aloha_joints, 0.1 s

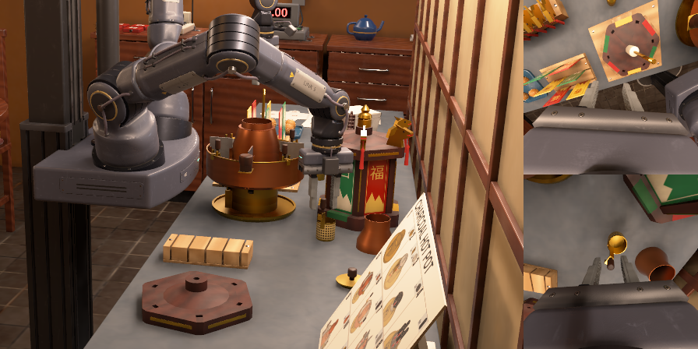R joints 22 57 42 95 -66 63 -59, 500 -146 91, 0 0 -100, 94 35 0, 36. L joints 25 -5 -7 116 -20 60 -47, 285 409 261, 0 0 -100, -41 -91 0, 44. Torso joints 530. Base. Camera 560 -1842 651, -11 95 -28, 99 13 4
[0.432, -0.090, -0.116, 2.025, -0.357, 1.042, -0.818, 0.40, 0.376, 0.996, 0.732, 1.651, -1.149, 1.097, -1.034, 0.33, 0.530, 0.000, 0.000, 0.000]

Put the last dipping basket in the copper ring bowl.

[0.432, -0.090, -0.116, 2.025, -0.357, 1.042, -0.818, 0.40, 0.376, 0.998, 0.731, 1.648, -1.150, 1.097, -1.036, 0.07, 0.530, 0.000, 0.000, 0.000]
